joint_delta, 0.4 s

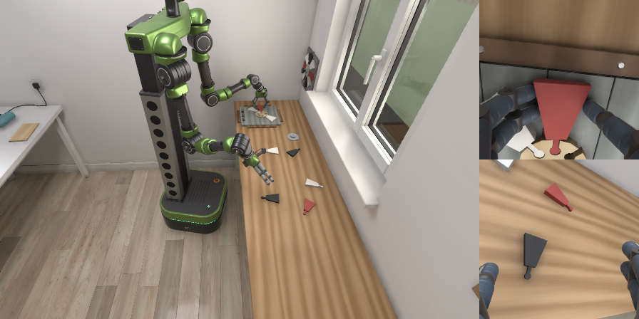R joints 28 5 116 28 -109 36, 548 -396 156, 66 -25 -71, 27 -81 53, 126, tips 0 -75 146, 12 74 147, -12 74 147. L joints 38 0 105 17 -69 154, 445 471 31, -1 0 -100, 97 23 -1, 46, tips 0 34 145, 12 -32 147, -12 -27 147. Torso joints 596. Base. Camera 546 -1305 1092, -10 73 -67, 99 15 1

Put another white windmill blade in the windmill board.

Ri500500500m500500500 L504494581550444499511t500504500i500495500m500490500 B500500500
